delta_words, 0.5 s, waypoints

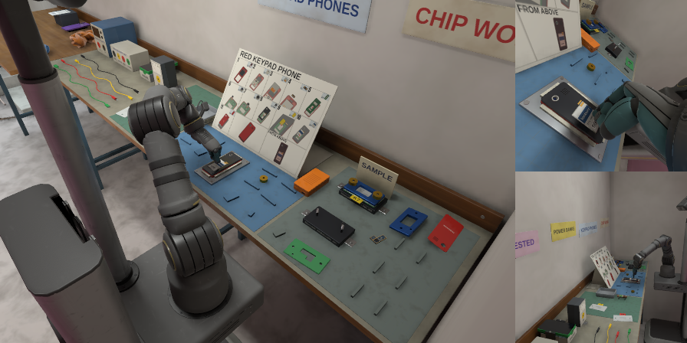R -124 660 865, 8 99 14, 69 4 -72, 0, tips 19 38 68, 14 41 105, 5 37 63. Base. Camera 704, 1 63 78, 100 -1 0

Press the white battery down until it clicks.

R left 2 down 9 away 7 tipnear 13 tipright 9t500500500i500500500m500500499 B500500500
